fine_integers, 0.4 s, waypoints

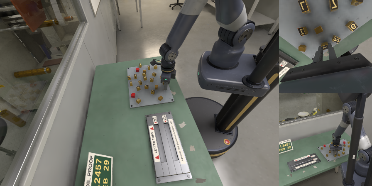R 343 194 31, 0 0 -100, -1 -100 0, 20. Base. Camera 280 733 594, 27 -60 -75, -95 -30 -10
34283,19359,3075,31388,-147,-74,1991,0,0,0

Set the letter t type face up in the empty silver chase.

34281,20920,6332,31358,-1332,-70,0,1,-11,0
